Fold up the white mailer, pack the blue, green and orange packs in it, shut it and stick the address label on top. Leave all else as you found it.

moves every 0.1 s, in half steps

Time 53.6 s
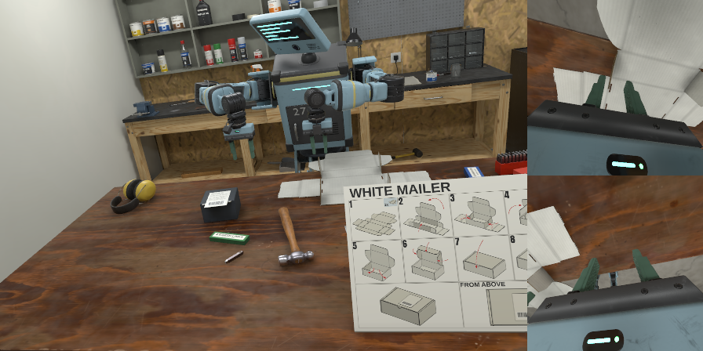C522 R462625619500600500402500518060e426569688 L535635627500600500599500483034e611584641

L486560502
L496566500
L500560500
L500542500
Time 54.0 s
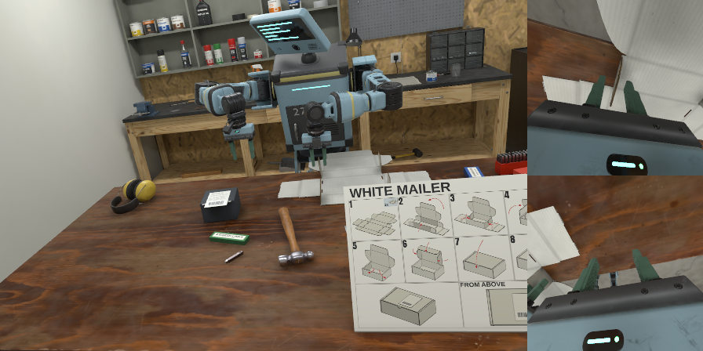C522 R462625619500600500402500518060e426569688 L534648627500600500599500484034e610591641

L500522500
hold
hold
L500500500500500500466
hold
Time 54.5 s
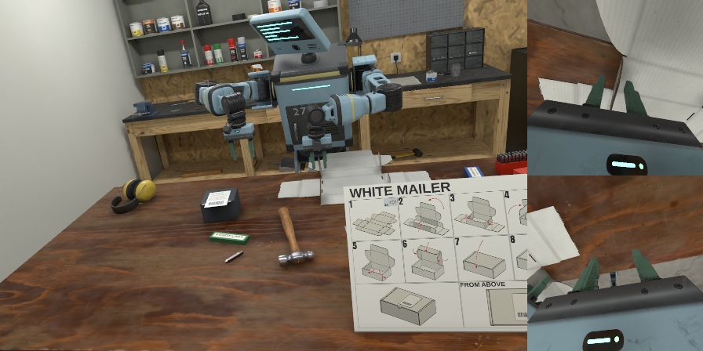C522 R462625619500600500402500518060e426569688 L534649627500600500599500484033e610592641

hold
hold
hold
hold
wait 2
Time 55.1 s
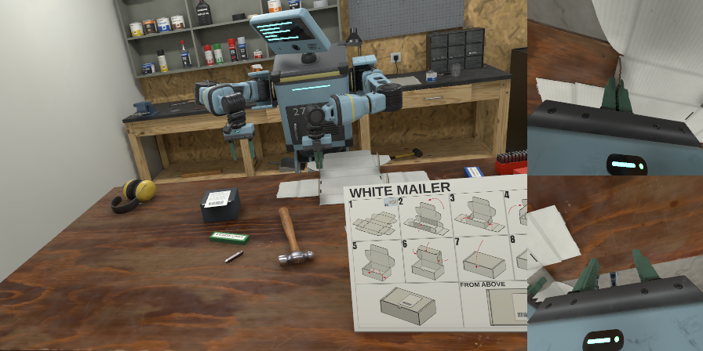C522 R462625619500600500402500518060e426569688 L534649627500600500599500484002e610592641

L500476500
L500450500
L500416500
L500394500
